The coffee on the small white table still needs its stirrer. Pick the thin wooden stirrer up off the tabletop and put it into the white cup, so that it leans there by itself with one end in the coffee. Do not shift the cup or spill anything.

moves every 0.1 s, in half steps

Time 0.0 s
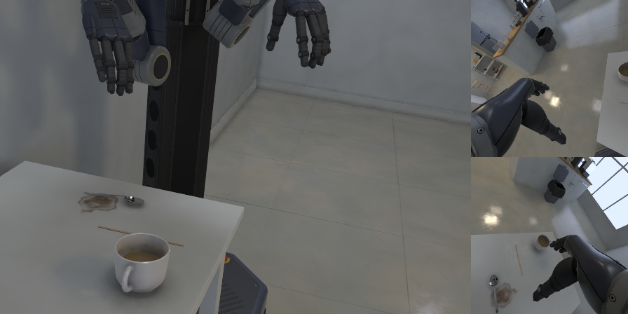C522 R449572507500600500554500416096t515488623i521606624m504606625r487607622l472604602e455579569 L529553517500600500447500584096t515512623i521394624m504394625r487393622l472396602e499555592

R501498503 L501498503
Rm500498500
Ri498500500m500481499r500489501l500498501
Ri496500500m500456485r500458494l502476507
Ri495500500m502444462r502436467l506446496
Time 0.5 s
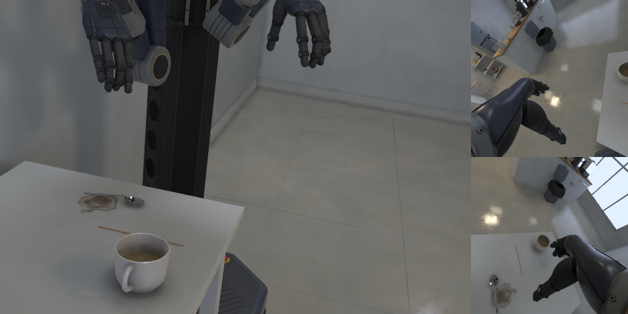C522 R449572507500600500554500416093t515488623i519606624m504586623r487592623l472599605e454579569 L529553516500600500447500585096t515512623i521394624m504394625r487393622l472396602e499555592

Ri496500500m502457456r503447447l507438468
Rm502480467r502475452l504460454
hold
Rm500498493l501500485
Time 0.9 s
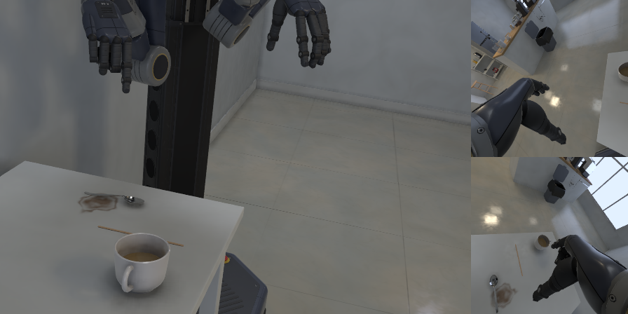C522 R449572507500600500553500415071t515488623i515605624m506543578r490540568l478539564e454579569 L529553516500600500447500585096t515512623i521394624m504394625r487393622l472396602e499555592

Rt500501500i500497501m500500495r500500498l501500494
R500510500500504500500t500509501i500486501l501500496
R498530495498512499500t500512501i500484499
R499550491498520499500t500514500i500486496 L500500504
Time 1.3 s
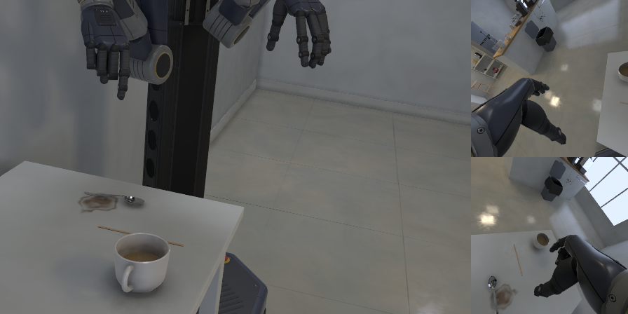C522 R449577505500600500548500412054t515497624i516590624m506543574r490540567l479539560e455579574 L529553516500600500446500584096t515512623i521394624m504394625r487393622l472396602e499555592

R500564489496528500500t500512494i500488485
R498572489496532500500t500513487i501488484
R497572490496534500500t501512484i501490488
R499572491496534500500t501511487i501490495
